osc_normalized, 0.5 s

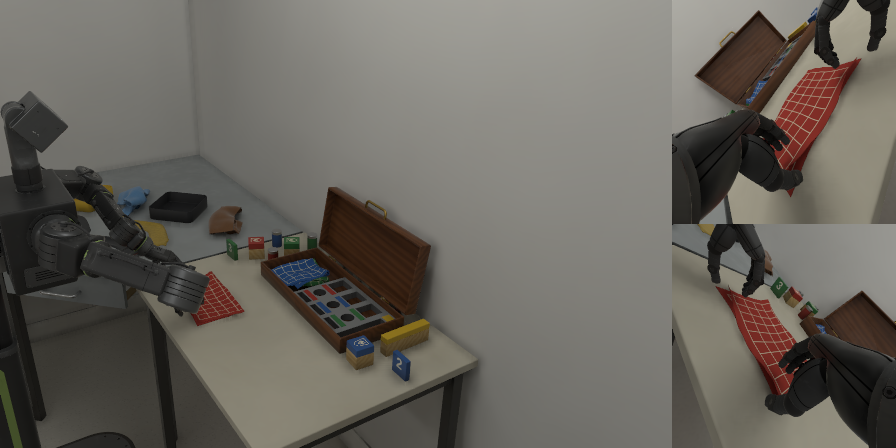R 385 -99 45, 14 7 -99, 87 47 16, 39, tips 13 14 104, 18 65 105, 3 65 105, -11 66 102, -23 67 92. L 401 87 44, 14 -6 -99, -86 48 -15, 37, tips 12 -15 104, 18 -64 106, 3 -64 106, -11 -65 103, -23 -67 92. Base. Camera -117 -1636 1048, 50 76 -42, 84 -54 2

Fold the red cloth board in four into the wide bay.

[0.079, 0.141, 0.036, -0.055, 0.045, 0.440, -0.15, -0.001, -0.025, 0.000, 0.000, 0.017, 0.000, 0.000, 0.018, 0.000, 0.000, 0.017, 0.000, -0.001, 0.019, 0.000, 0.242, -0.169, 0.031, 0.067, 0.048, -0.503, -0.15, -0.001, 0.016, 0.000, 0.000, -0.018, 0.000, 0.000, -0.019, 0.000, 0.000, -0.019, 0.000, -0.001, -0.012, 0.000, 0.000, 0.000, 0.000]
